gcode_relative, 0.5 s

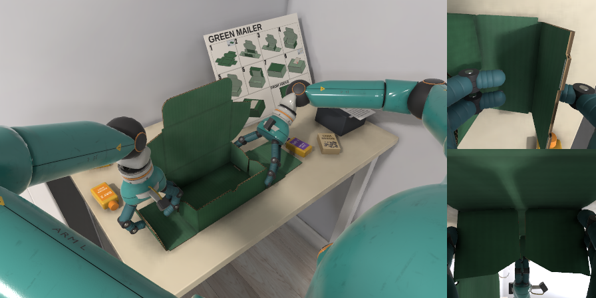R 518 -160 31, -6 77 -64, -100 -9 -1, 126, tips 0 -76 144, 12 67 148, -12 75 146. L 504 123 46, 0 -13 -99, -2 99 -13, 40, tips 0 35 131, 12 -23 130, -12 -23 130. Base. Camera 62 297 617, 60 -49 -64, -62 -78 2

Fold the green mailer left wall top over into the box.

T1 G91 G1 X0.0 Y0.0 Z0.0 A0.0 B0.0 C0.0 S115.0
T2 G91 G1 X-4.0 Y8.5 Z-21.3 A1.1 B-0.2 C0.0 S30.9
T2 M100 (index) 0.0 7.5 0.0
T2 M100 (middle) 0.0 7.5 0.0
